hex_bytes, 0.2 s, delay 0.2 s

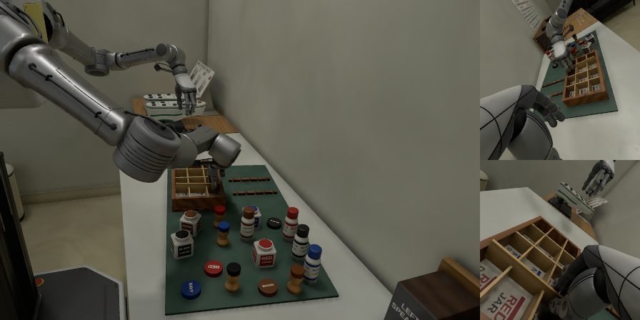R -49 575 995, 2 99 12, -22 -11 97, 0, tips 17 41 134, 25 57 135, 7 57 135, -12 44 64. L -210 425 1369, 0 100 0, -64 0 77, 60, tips 12 -13 134, 26 -89 136, 7 -89 135, -11 -44 71. Base. Camera 636, 3 43 90, 100 -7 0

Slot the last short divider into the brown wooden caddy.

7FD802834800800800FFF8008008008008008008008008008008008008008008008008008006C5800800800800800800800800800800800800800800800
